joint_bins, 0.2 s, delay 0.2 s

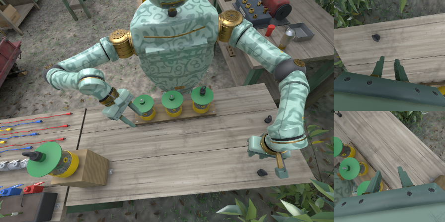R joints 98 67 -69 128 128 -92 -150, 432 -201 1059, 23 41 -88, 87 -50 0, 46. L joints 90 34 -71 73 121 -124 -120, 598 248 951, -1 0 -100, -35 -94 0, 28. Torso joints 279. Base. Camera 726 -33 1581, -51 -7 -86, 8 99 -12

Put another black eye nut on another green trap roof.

128 128 128 128 128 128 128 106 128 125 126 116 124 134 145 65 128 128 128 128
